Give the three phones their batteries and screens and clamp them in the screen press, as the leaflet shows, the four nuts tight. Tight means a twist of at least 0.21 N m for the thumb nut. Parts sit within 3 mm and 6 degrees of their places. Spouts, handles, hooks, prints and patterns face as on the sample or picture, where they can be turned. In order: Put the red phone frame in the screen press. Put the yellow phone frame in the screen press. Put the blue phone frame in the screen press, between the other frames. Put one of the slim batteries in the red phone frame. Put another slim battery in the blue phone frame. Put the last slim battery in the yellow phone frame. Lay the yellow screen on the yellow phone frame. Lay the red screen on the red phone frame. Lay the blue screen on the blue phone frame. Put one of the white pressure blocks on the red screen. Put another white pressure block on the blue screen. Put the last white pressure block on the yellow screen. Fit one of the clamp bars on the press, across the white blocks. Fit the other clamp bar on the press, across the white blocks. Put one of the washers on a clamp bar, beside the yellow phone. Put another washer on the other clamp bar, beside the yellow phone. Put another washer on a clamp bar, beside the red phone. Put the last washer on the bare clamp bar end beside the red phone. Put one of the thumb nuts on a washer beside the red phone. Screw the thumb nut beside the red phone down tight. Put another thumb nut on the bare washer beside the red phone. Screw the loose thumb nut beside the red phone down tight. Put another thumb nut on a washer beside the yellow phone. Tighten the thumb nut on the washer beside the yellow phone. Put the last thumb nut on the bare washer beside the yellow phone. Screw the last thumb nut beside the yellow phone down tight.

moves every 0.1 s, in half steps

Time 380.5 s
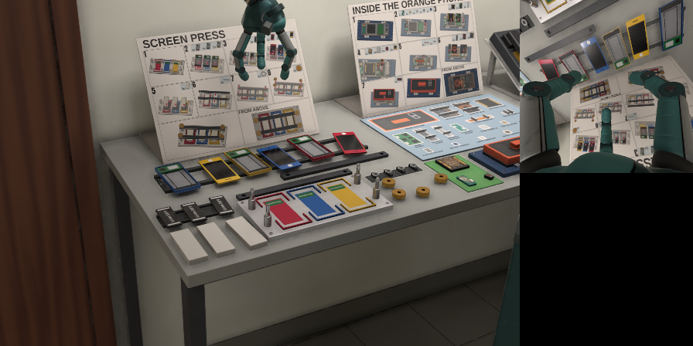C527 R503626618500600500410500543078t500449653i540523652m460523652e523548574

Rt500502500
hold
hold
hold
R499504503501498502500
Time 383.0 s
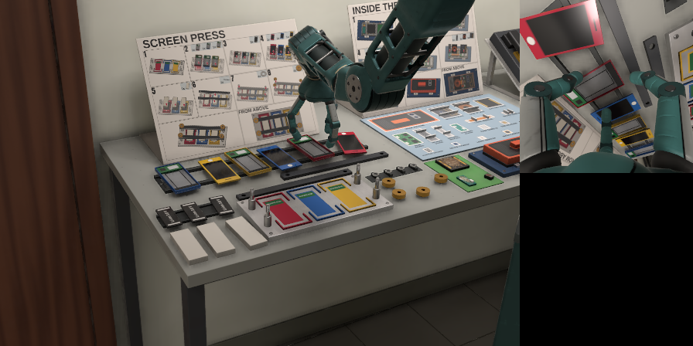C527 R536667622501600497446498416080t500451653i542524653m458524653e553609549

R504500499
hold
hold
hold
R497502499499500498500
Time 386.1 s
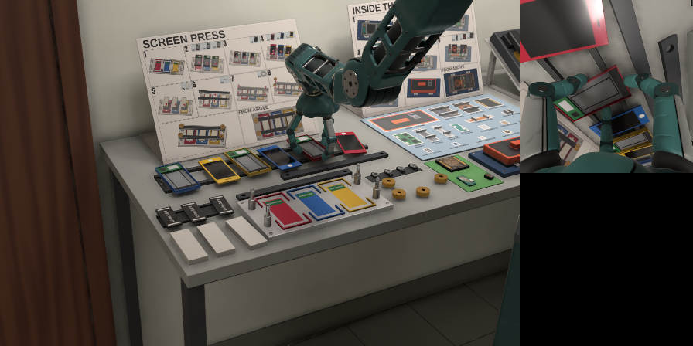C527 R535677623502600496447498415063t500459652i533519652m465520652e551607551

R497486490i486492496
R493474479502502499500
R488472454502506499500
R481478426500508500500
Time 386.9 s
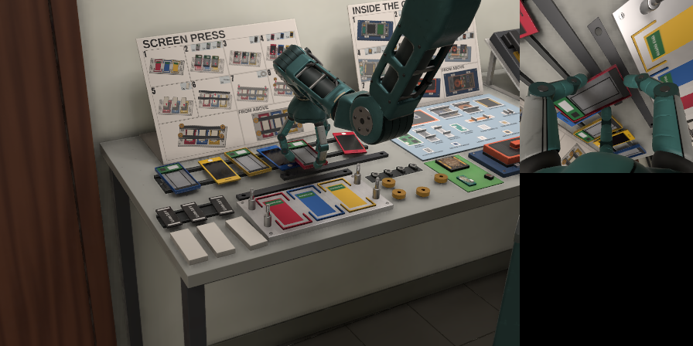C527 R529670601502600498440499420063t500459652i533519652m465520652e554618531

R472498398498504501500
R472500398
R474500397
R472500396
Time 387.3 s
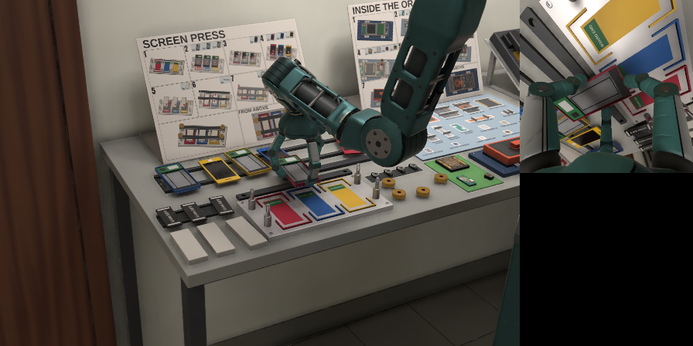C527 R522670576501600498438499421063t500459652i533519652m465520652e558621519

R472502396498496501500m515490495
R473504399498494501500m515490495
R477508411498492501500m515489495
R479510427498492501500m515489495
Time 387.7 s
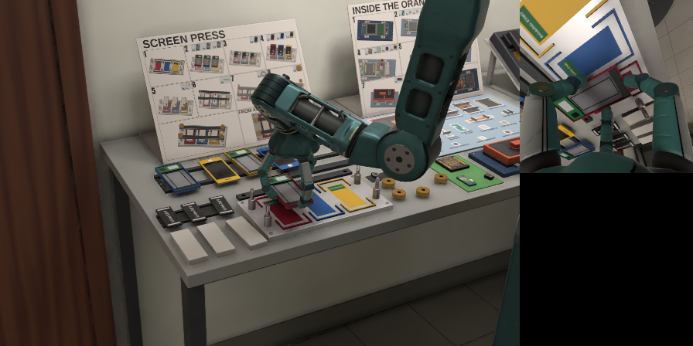C527 R517670555501600498441499419063t500459652i533519652m465520652e563623510

R487510452m515489495
R492510473498498501500m515489495
Rm515489495
Rm515489495
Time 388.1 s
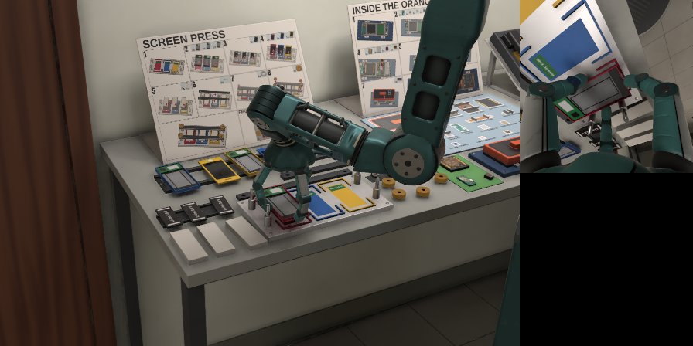C527 R515672548501600497443499418063t500459652i533519652m465520652e564623509

R500500500m515489495
Rm515489495
Rm515489495
Rm515489495
Rm515489495
Rm515488495
R500502500m515488495
R500506500497500499500m515488495
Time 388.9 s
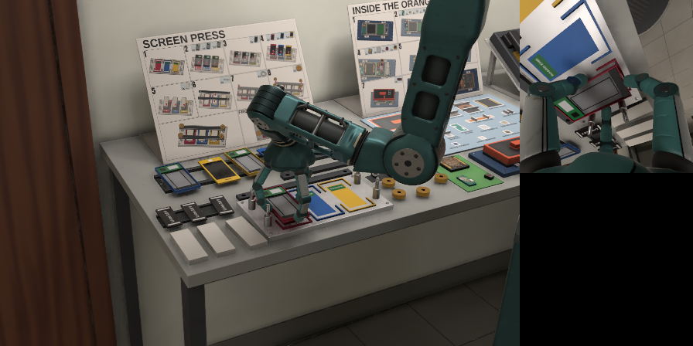C527 R515672548501600497443498418063t500459652i533519652m465520652e564623509

R500512500m515488495
R501512502497500499500m514488495
R500510500m514488495
R498506501m514488495
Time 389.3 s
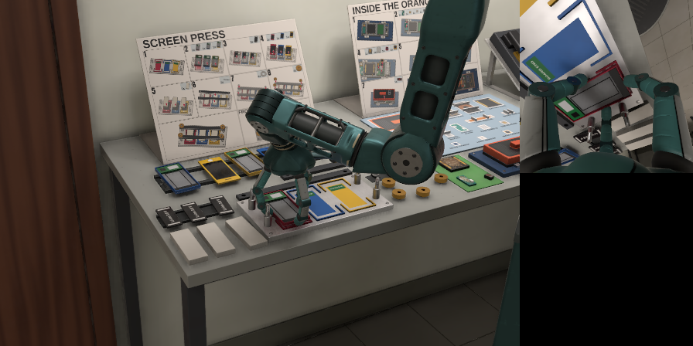C527 R515675548502600495443497418063t500459652i533519652m465520652e563623509

Rm514488495
R500500500t500513497m514488496
Rm514488496
Rm514488496
Ri487492496m514488495
Ri487492496m514488495
Ri487492496m514487495
Rt500510498i490494498m511490497
Rt500503499i497498499m504497499
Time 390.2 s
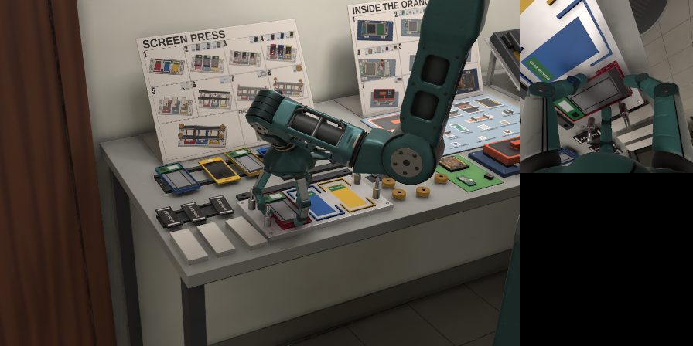C527 R515675548502600495443497418063t500459652i533519652m465520652e563623509

Rt500499500i501500500m499500500
Rt500499500m499501500
Rt500498500i501501500m499501500
Rt500498500i502501500m498501500
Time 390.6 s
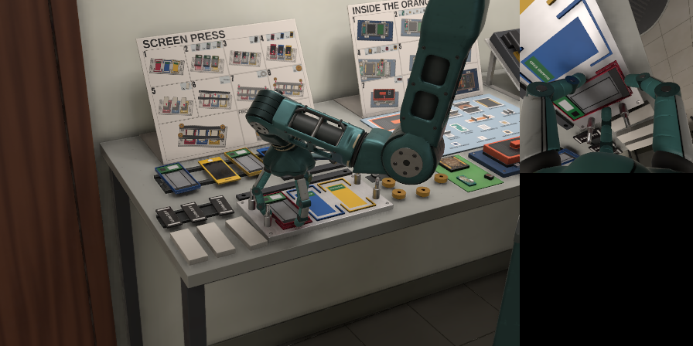C527 R515675548502600495443497418067t500456652i535520652m464521652e563623509

Rt500498500m498501500
Rm498501500
Rt500501500m498501500
Rt500501500
hold
R500496500
R500492500
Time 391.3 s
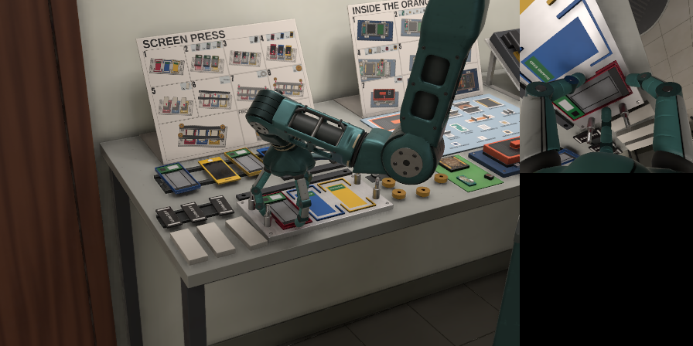C527 R515675548502600495443497418071t500455652i536521652m462522652e563623509

R500486500i502501500
R500482500
R500484500t500499500i502501500
R500490500
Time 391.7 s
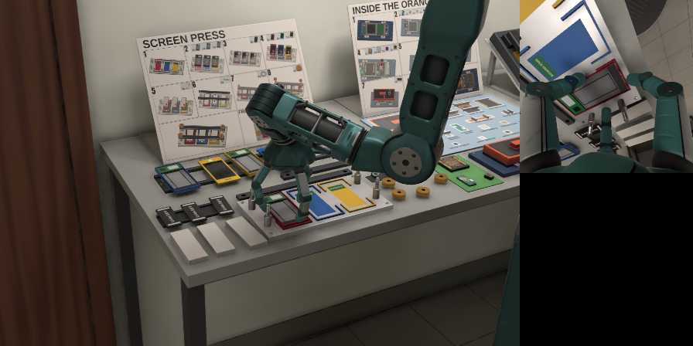C527 R515672548502600495443497418072t500455652i538522652m461522652e563623509

hold
R500498500i501501500
Ri501501501
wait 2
R504496513t500497500i503501500m497502500
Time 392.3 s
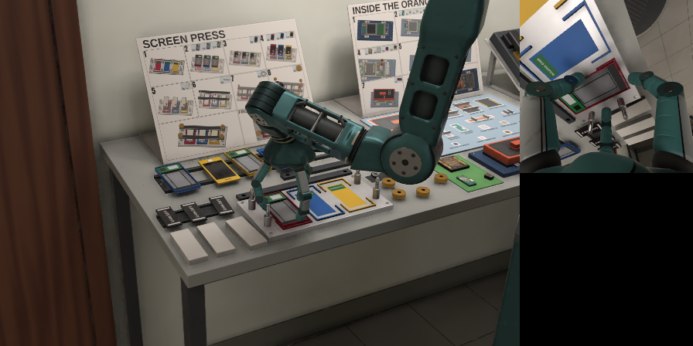C527 R515671548502600495443497418074t500455652i539523653m461522652e563623509

R505492530502498499500
R497490558
R487492579
R478494597500498500500
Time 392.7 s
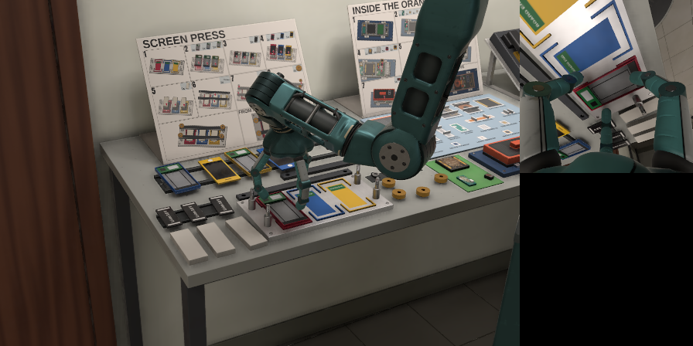C527 R514669559502600496444498417080t500452652i542524652m459524652e559622513

R470496606503496501500
R464498607503496501500
R462500606503496501500
R459502605503496501500
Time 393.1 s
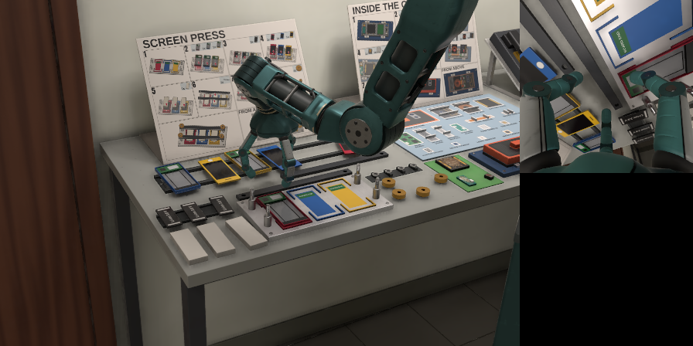C527 R507669582502600496446498416080t500452652i542524652m459524652e547617526

R458504601503494501500
R461504590
R464504574502496499500
R473502548
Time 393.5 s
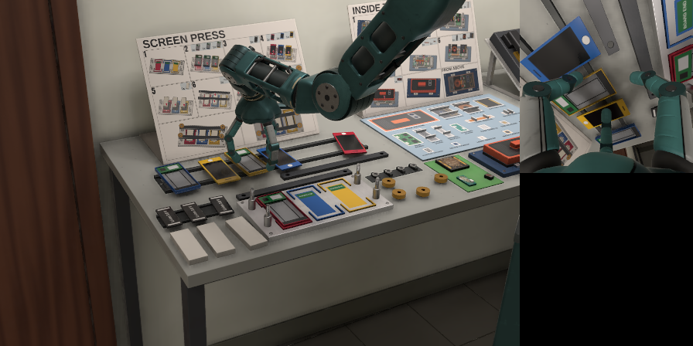C527 R500670599502600496449498414080t500452652i542524652m459524652e536607541

R483500526
R495500510
R499500503
hold
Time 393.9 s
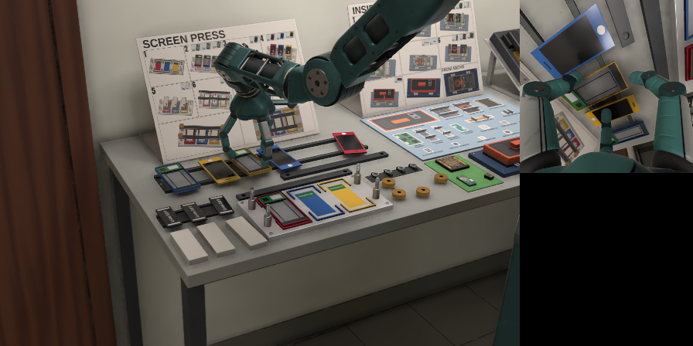C527 R497670604502600497449499414080t500452652i542524652m459524652e533603544

hold
hold
R500518500
R500532500
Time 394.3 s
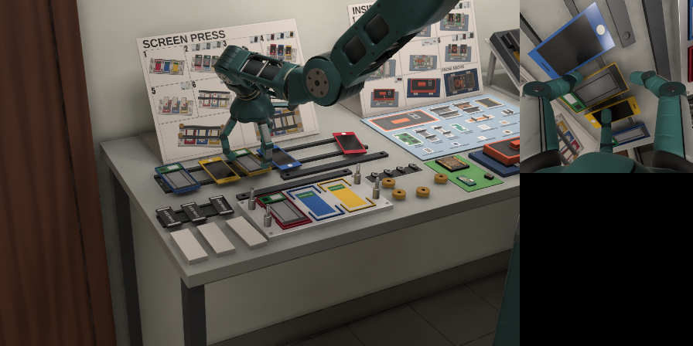C527 R497673604502600497449499414080t500452652i542524652m459524652e533603544

R500532500501500502500
R498522501
R500512500
hold
